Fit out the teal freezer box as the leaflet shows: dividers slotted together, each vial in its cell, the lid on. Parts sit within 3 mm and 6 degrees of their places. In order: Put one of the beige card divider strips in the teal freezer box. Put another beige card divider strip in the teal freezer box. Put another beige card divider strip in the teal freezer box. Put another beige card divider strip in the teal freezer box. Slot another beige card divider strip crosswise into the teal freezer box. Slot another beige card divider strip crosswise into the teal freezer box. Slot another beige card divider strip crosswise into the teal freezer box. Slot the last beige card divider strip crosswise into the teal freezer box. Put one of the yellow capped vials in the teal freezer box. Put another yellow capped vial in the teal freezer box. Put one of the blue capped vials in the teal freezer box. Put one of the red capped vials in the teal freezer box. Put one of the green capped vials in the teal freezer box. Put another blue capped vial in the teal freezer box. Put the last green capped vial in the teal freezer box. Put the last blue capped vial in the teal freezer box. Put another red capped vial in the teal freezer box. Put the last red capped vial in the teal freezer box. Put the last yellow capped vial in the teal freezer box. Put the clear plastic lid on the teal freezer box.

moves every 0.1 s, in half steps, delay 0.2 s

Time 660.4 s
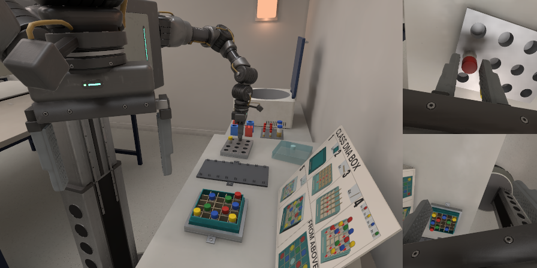C523 R473538312500600500403500477110e418456286 L543619524500600500473500404028e521508563

hold
hold
hold
hold
L500500500500500500494
hold
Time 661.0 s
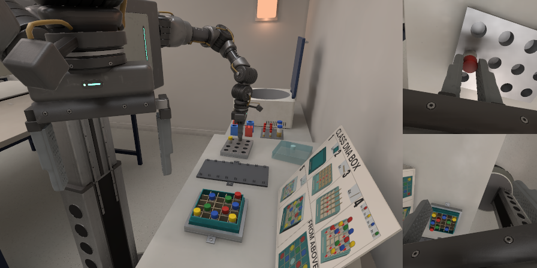C523 R473538312500600500403500477110e418456286 L543619524500600500473500404019e520508564

hold
L500470500
L499442498
L495422487
L488424470
L474450433
L461480397e561498444
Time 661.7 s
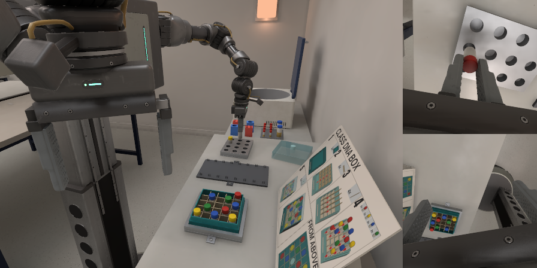C523 R473538312500600500403500477110e418456286 L542607522501600500473500404019e518503567

L453500379e582506416
L453502372e587514396
L451502373e584518380
L447500375e579518363
L447500375e572516351
